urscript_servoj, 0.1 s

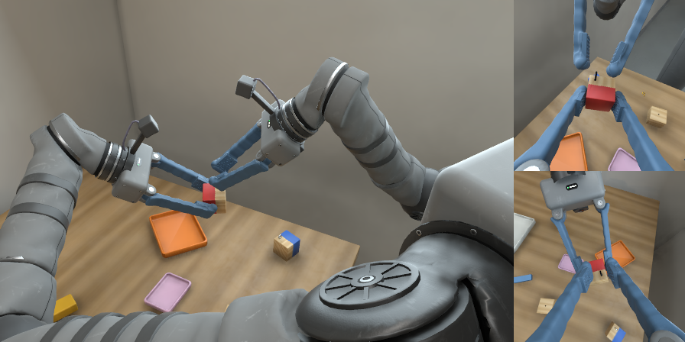R joints 45 1 -47 120 72 -127 53, 492 122 239, 51 49 -71, 81 -55 20, 22. L joints 54 43 -48 84 -95 110 -126, 506 146 186, -31 -79 -53, -86 47 -20, 38. Camera -35 401 672, 68 -45 -58, -54 -84 3
servoj([0.7904, 0.0140, -0.8171, 2.0911, 1.2599, -2.2081, 0.9260]) # right
rq_move(210) # right
servoj([0.9403, 0.7545, -0.8356, 1.4698, -1.6667, 1.9140, -2.1920]) # left
rq_move(176) # left

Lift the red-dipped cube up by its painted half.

servoj([0.8972, -0.0224, -0.8868, 1.9819, 1.5079, -2.4638, 1.1977]) # right
servoj([0.9621, 0.7957, -0.8598, 1.5916, -1.7692, 1.8577, -2.0808]) # left
rq_move(254) # left
